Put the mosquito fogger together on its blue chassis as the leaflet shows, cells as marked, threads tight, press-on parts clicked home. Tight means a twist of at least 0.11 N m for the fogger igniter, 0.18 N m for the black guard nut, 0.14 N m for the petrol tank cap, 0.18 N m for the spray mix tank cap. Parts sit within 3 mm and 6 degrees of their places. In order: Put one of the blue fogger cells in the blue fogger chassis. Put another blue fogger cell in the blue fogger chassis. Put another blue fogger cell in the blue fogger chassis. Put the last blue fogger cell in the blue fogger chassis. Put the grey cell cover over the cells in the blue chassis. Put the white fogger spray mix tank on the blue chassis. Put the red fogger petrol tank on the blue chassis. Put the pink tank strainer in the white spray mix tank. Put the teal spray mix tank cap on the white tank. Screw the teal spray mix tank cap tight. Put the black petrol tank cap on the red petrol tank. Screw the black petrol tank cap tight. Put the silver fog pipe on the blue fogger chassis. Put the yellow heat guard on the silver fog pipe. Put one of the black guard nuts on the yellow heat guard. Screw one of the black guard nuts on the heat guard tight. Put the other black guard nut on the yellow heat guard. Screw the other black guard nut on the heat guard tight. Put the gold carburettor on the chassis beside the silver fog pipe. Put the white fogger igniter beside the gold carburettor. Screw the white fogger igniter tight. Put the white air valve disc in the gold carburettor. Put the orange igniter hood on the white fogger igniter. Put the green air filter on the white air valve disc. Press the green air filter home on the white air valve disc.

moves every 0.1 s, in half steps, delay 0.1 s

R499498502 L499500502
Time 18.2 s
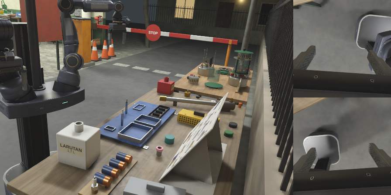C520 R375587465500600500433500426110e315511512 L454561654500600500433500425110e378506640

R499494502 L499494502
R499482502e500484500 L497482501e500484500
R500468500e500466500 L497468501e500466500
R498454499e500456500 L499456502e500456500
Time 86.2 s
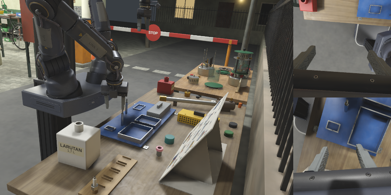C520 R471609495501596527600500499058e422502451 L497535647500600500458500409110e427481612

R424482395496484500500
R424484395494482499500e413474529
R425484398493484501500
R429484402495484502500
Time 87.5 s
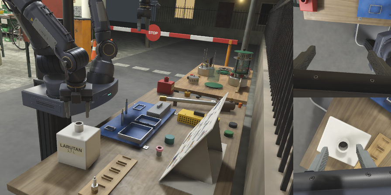C520 R443603457496598520598500520058e391491462 L496535647500600500458500409110e427481612

R502542505500498500500
R502550505
R501546503
R500536500
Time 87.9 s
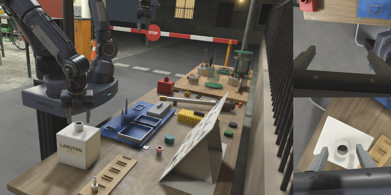C520 R443609458496598520598500521058e393496456 L496535647500600500458500409110e427481612

R498526499500500500491
R499514502
R499504502
hold
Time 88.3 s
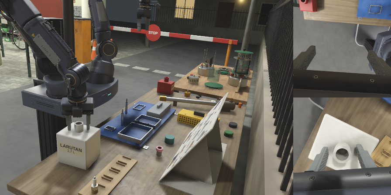C520 R443616458495598521598500521058e395500450 L496535647500600500458500409110e427481612

R500498500500500500491
hold
R500498500500500500491
hold
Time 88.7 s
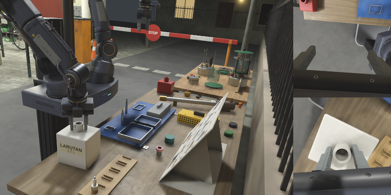C520 R443616458495598521598500521040e395500450 L496535647500600500458500409110e427481612

R497498501500500500491
hold
hold
hold
R505464503500514500500
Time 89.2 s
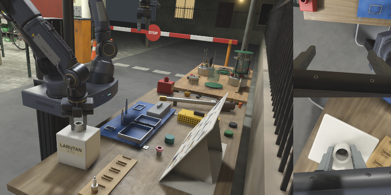C520 R443616458495598521598500521034e395500450 L496535647500600500458500409110e427481612

R518430505500530500500
R556418514498552499500
R595428525498568499500
R624452535500576500500
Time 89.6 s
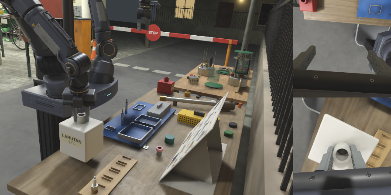C520 R448605459500598521600500499034e394493459 L496535647500600500458500409110e427481612

R630478541501576498500
R626494557501578498500
R614498576501578498500e583514489
R597498596501578498500
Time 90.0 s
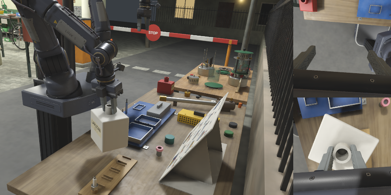C520 R475599467511598517584500446034e406495456 L497535647500600500458500409110e427481612

R573498606501574498500
R552496611500570500500
R543496615500570500500
R532498603501560498500
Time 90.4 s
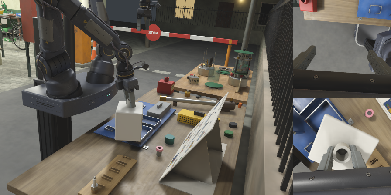C520 R492599488519598509544500410034e424494462 L497535647500600500458500409110e427481612

R523502577503546499500
R512502547503528499500
hold
R498498504500502500500
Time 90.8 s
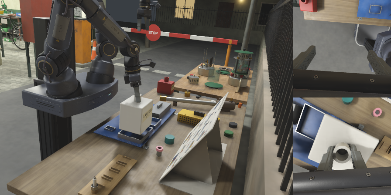C520 R498600505521598503512500401034e435492473 L497535648500600500458500409110e427481612

hold
hold
R498508499
R498526499
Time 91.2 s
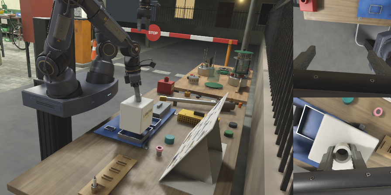C520 R498600506521598502510500400034e436492473 L497535647500600500458500409110e427481612

R497538501
R497538501
R498532499
R498524499
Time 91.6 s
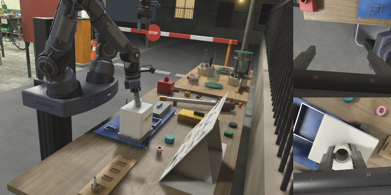C520 R498607506521598502510500401034e441494474 L497535647500600500458500409110e427481612

R497514501
hold
hold
R496502498500500500514
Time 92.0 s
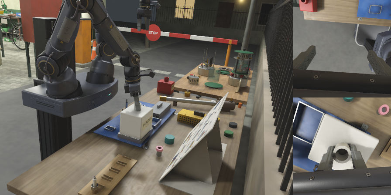C520 R498611506521598502510500401034e444495474 L497535647500600500458500409110e427481612

hold
hold
hold
hold
R499498502
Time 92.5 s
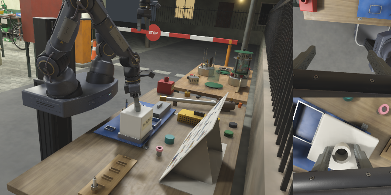C520 R498612506521598502510500401048e444495474 L497535647500600500458500409110e427481612

hold
hold
hold
R498468499e475492487 L522500518500500500460
R494436495500502500500 L550504542500500500460
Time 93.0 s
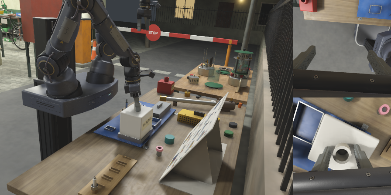C520 R498612506521598502510500401048e444495475 L497535648500600500458500409110e427481612

R479422467499508502500 L578512563500500500460
R460426434500516504500 L591522572500500500460
R444440409501520507500 L594536574501500498469
R437456397501520507500 L593550573
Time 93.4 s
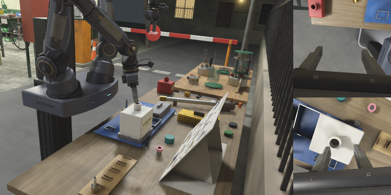C520 R494597499520598501504500400048e429490471 L512538659499600499458499409074e445480619

R431466390499520506500 L585568570
R432470388499520506500 L578584566
R431472390501520507500 L567596558501498498500
R433472390501520507500 L556606548
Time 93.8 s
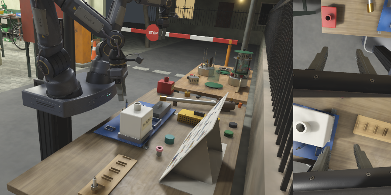C520 R482590479516599499491500400048e408486471 L529549672500600499458499409058e468486628

R431470390501520507500 L546616538
R431470390500522504500 L536622530
R433472390500520504500 L526624523
R431472390501520507500 L518628516
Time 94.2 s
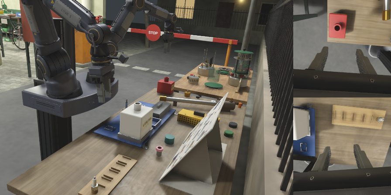C520 R468583456511599498476501403048e397484476 L541573682500600499459499409058e483496635

R432472388501520507500 L512628511
R435472391502520505500 L508620506
R431472390502520505500 L504600502
R432472392501520507500 L499570502
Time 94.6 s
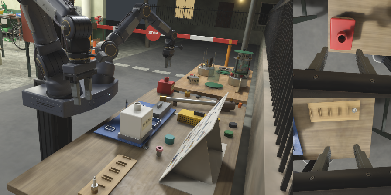C520 R454577433507600498462500407048e395484476 L545600685500600500459500409058e493507641

R434472393501520507500 L497534501
R437474400502520505500 L496510498
R448478419503516504500 L498498499
R461484441501512503500
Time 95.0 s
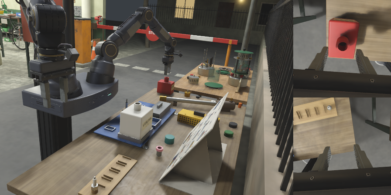C520 R441571410502600499449500414048e398486470 L546613686500600500459500409058e496511643

R478492468
hold
R498498499500500500500
hold
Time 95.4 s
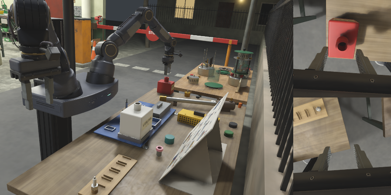C520 R434569400500600500443500418048e400488467 L546613686500600500459500409058e496511643

hold
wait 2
R499502502 L496498500
hold
hold
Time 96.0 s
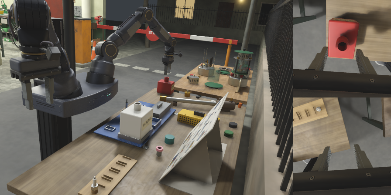C520 R434569400500600500443500418048e400488467 L546613685500600500459500409058e496511643

hold
L500520500
L501542498502500501500
L501552498
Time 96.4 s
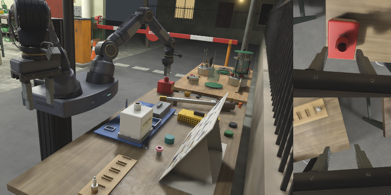C520 R434569400500600500443500418048e400488467 L546616685500600500459500409058e496512643

L500546500
L499534502
L498524499500500500491
L498512499
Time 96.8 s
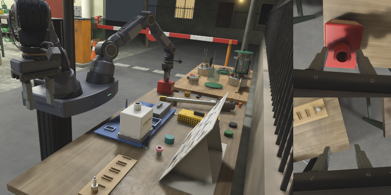C520 R434569400500600500443500418048e400488467 L546625685500600501459500409058e500517645

hold
hold
L498498499500500500491
hold
